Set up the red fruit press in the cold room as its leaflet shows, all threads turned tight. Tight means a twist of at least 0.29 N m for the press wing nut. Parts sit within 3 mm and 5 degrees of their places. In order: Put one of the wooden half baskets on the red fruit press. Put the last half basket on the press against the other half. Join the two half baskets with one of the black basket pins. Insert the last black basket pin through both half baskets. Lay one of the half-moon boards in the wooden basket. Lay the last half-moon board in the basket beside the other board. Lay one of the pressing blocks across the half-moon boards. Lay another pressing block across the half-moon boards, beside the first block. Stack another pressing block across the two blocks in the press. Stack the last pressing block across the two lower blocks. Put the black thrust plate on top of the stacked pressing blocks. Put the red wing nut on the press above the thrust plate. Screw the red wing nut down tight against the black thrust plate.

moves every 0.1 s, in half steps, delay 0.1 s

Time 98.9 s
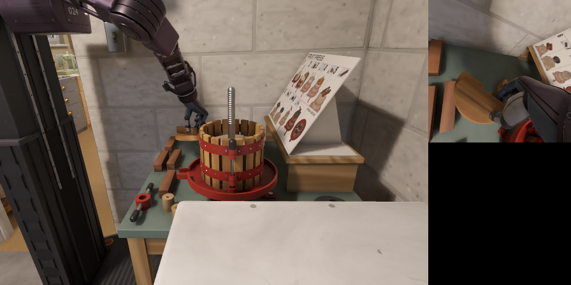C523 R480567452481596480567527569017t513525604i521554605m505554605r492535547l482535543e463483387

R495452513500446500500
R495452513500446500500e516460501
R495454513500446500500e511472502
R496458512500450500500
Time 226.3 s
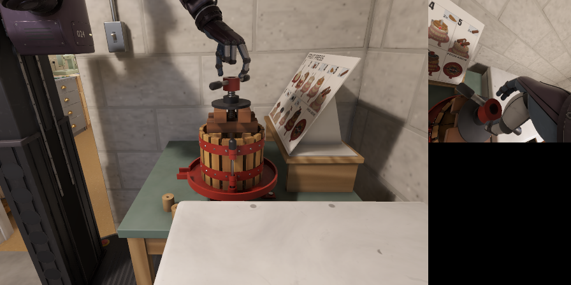C523 R510513402501600502579500438050t513508604i520570605m505571606r491534555l482533550e459443362

R498492501
hold
hold
hold
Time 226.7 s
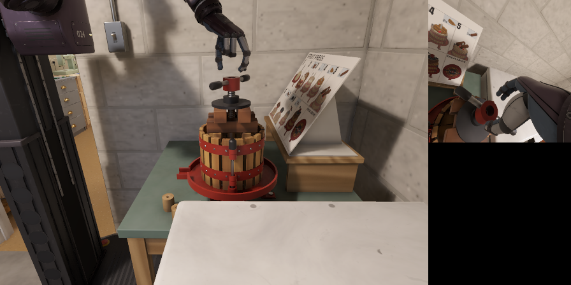C523 R510513402500600502579501438050t513508604i520570605m505571606r491534555l482533550e459442362

hold
Rt513505501i501509499m500503500r500500501
Rt536526495i501520496m500513501r500500516l501498504
Rt546546481i502537486m500534497r498519539l498506524
Rt533561466i502540479m499547487r494562541l489535537
Rt503559461i501526484m499539484r494585513l481564522
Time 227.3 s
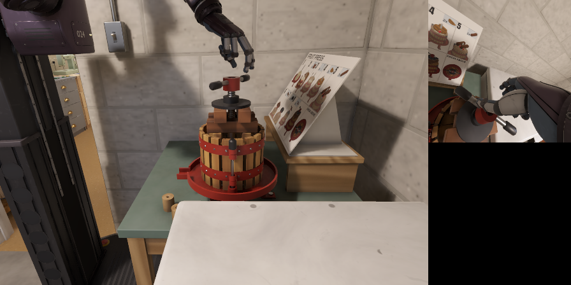C523 R510513402500600502579501438041t563557583i522611590m505611600r488567601l476547583e459442362

Ri500511492r496571490l485564500
Rt492517487i500506494m499509492r499528488l493536490
Rt496504498i501501499m499498501r500504496l499513491
Rt496494508i501492507m500459516r501476513l501497502
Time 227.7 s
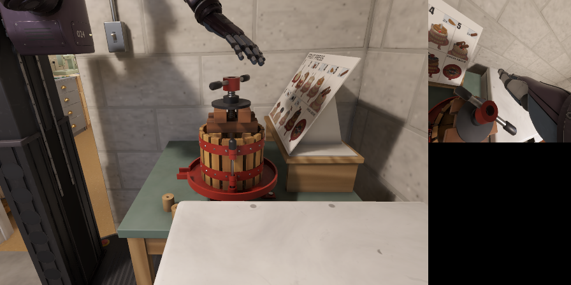C523 R510513402500600502579501438023t552584564i523618584m504622592r486614589l465598576e459442362

Rt488488514i502483513m500419499r504435506l507465511
Rt480484514i502480514m501418465r506419473l514436494
Rt481487508m502448451r505440452l515441470
Rt486494502r503476456l513467461
